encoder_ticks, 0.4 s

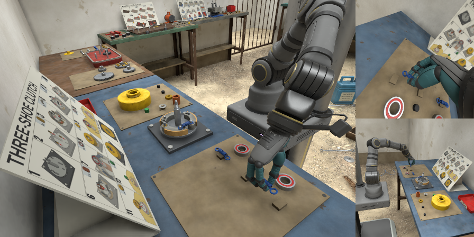R joints 91 -31 125 95 6 40 53, 448 324 45, -6 16 -99, 98 -18 -8, 7, tips 12 30 104, 20 49 105, 5 49 105. Torso joints 368. Base. Camera 731 495 405, -39 -75 -54, -86 51 -8
3088,1700,3467,3124,2113,2508,2652,7,12,30,104,20,49,105,5,49,105,368,0,0,2048

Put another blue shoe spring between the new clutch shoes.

3089,1709,3462,3125,2110,2512,2646,0,14,45,99,19,42,103,5,43,102,368,0,0,2048
